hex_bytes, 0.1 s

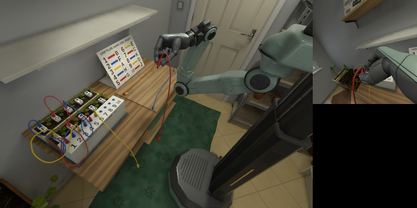R 42 317 554, -37 49 -79, -92 -12 36, 1, tips 19 42 148, 22 69 150, 8 54 76, -13 52 67. Base. Camera 1613, 6 72 69, 100 -9 0

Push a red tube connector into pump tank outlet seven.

72A7D58B38537EF831FFF800800800800800800800800800800800800800800800
